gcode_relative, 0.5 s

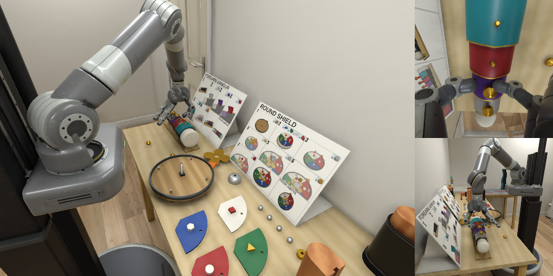R 422 522 104, 0 0 -100, -98 -18 0, 26, tips 0 -24 157, 30 123 159, 0 25 160, -30 124 157. Base. Camera 240 -549 657, 25 81 -53, 96 -30 0

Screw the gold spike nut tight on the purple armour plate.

G91 G1 X-18.6 Y10.6 Z1.0 A-0.3 B2.1 C11.2 S24.3
M100 (thumb) 0.0 -4.2 1.8
M100 (middle) 0.0 -2.7 0.7
